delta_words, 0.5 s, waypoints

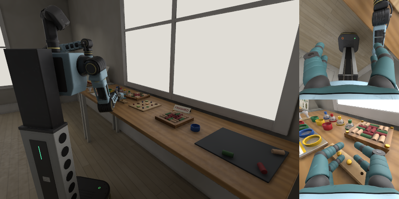R -273 423 1490, 12 31 94, 99 -1 -12, 22, tips 19 -19 131, 19 19 131, -19 19 131, -19 -19 131. L -465 161 1234, 0 100 0, 98 0 -21, 112, tips 19 66 131, 19 -66 131, -19 -66 131, -19 66 131. Base. Camera 1283, 0 29 96, 100 0 0

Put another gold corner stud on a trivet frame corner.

R down 18 near 2 tipaway 0 close 5t500501500i500498499m500497499r500503499 L right 0
